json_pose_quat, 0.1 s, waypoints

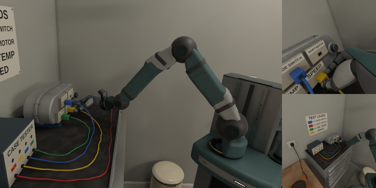R 394 -601 48, 82 -38 -42, -40 -92 4, 8, tips 10 28 125, 16 59 126, 7 44 72. Base. Camera 785 216 448, -67 -66 -33, -72 69 9
{"arm": {"position": [0.394, -0.601, 0.048], "rotation": [0.128, 0.827, -0.162, 0.523], "gripper": 0.008, "thumb": [0.010, 0.028, 0.125], "index": [0.016, 0.059, 0.126], "middle": [0.007, 0.044, 0.072]}, "base": [0.000, 0.000, 0.000]}

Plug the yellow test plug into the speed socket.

{"arm": {"position": [0.393, -0.594, 0.044], "rotation": [0.110, 0.838, -0.167, 0.507], "gripper": 0.000, "thumb": [0.030, 0.055, 0.115], "index": [0.016, 0.062, 0.126], "middle": [0.007, 0.044, 0.073]}}
